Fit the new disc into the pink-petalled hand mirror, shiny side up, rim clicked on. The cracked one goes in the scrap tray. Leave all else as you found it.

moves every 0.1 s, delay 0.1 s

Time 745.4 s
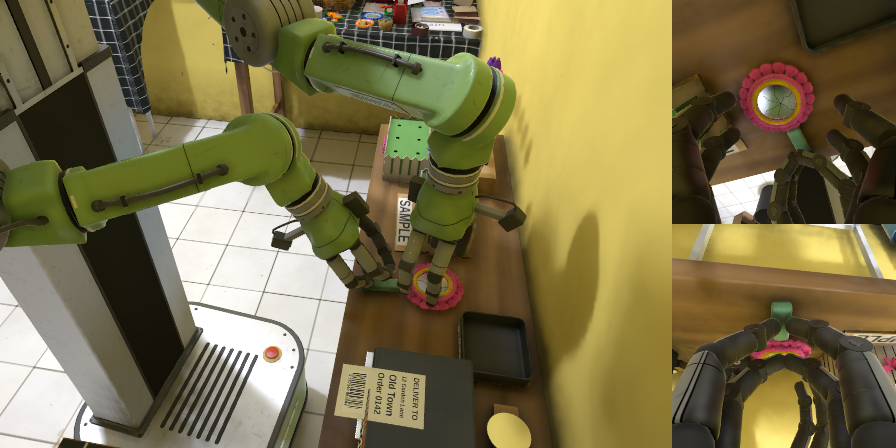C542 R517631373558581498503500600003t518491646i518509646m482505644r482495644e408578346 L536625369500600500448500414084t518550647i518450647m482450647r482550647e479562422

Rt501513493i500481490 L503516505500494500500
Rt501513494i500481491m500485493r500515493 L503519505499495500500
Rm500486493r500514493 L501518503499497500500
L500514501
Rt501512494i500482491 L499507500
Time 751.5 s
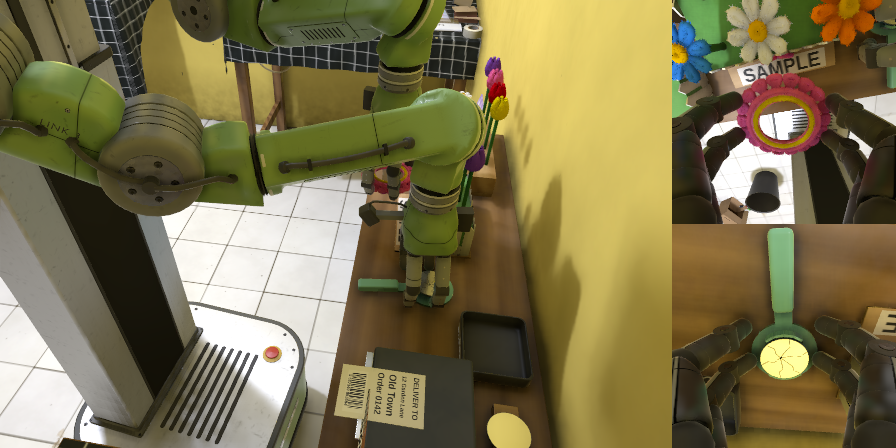C542 R532635372500600500504500600054t518465647i518535647m482535646r482465646e455572358 L523615410500600500461500408070t519543646i518456646m482455647r482545647e456563446

Ri500495500 Li502545487m502547486r502453486
Rt500501500i500498500m500498500r500502500 Li502545487m502547486r502453486
Rt500501500i500498500m500499500r500501500 Li502545487m502547486r502453486
Li502545487m502547486r502453486
Li502545487m502547486r502453486
Li502545487m502547486r502453486
Li502545487m502547486r502453486
Li502545487m502547486r502453486
Lt498470493i503545487m503547486r503453486
R499499500 Li503545487m503547486r503453486
R499496500 Li503545487m503547486r503453486
R499492500 Lt499469493i503545487m503547486r503453486
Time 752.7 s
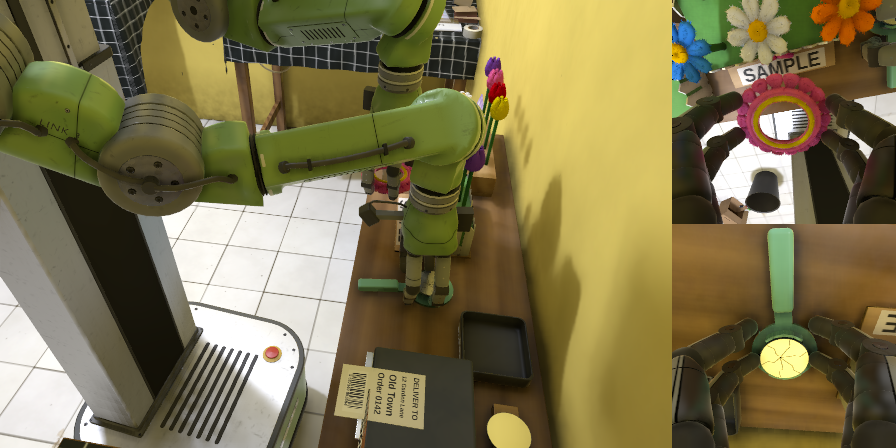C542 R532635372500600500504500600044t518470647i518529647m482531647r482469647e455572358 L523615410500600500461500408071t519543646i518456646m482455647r482545647e456563446

R501486498 Li503545487m503547486r503453486
R503482494 Li503545487m503547486r503453486
R511485483500503500500 Li503545487m503547486r503453486
R518492471500506501500 Li503545487m503547486r503453486
R524496462500507501500 Li503545487m503547486r503453486
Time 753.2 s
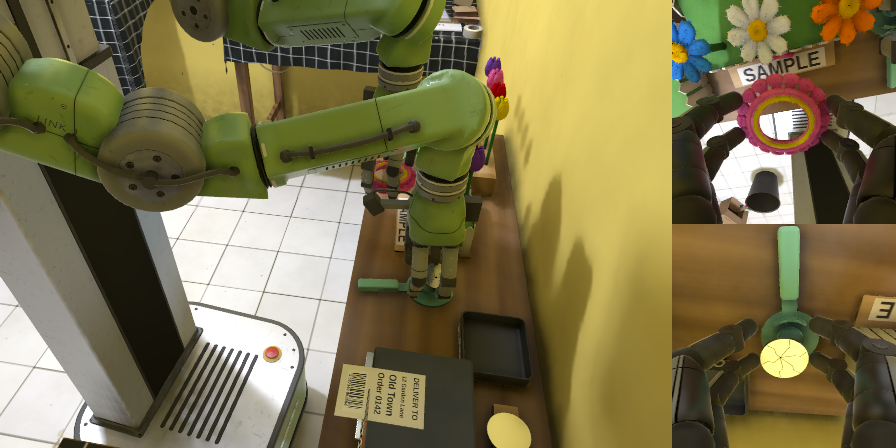C542 R534629369501600500505500600044t518470647i518529647m482531647r482469647e457570358 L523615410500600500461500408071t518543646i518456646m482455647r482545647e456563446

R526497460500507500500 Li503545487m503547486r503453486
R525498461500507499500 Li503545487m503547486r503453486
R522498466500507499500 Li503545487m503547486r503453486
R515498475499505500500 Li503545487m503547486r503453486
R510498484499503500500 Li503545487m503547486r503453486
